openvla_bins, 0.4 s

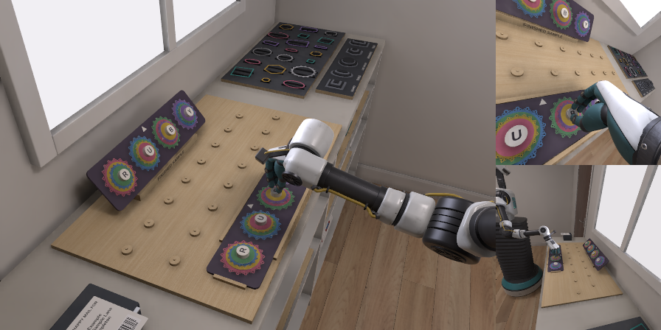R 71 49 1084, -3 80 61, -38 -57 73, 8, tips 15 35 124, 23 58 126, 6 59 126, -10 40 66, -21 39 59. Base. Camera 756, 2 -79 -61

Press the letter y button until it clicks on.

128 124 125 128 128 128 20 128 128 128 128 128 128 128 127 127 128 128 128 128 128 128 128 128 128
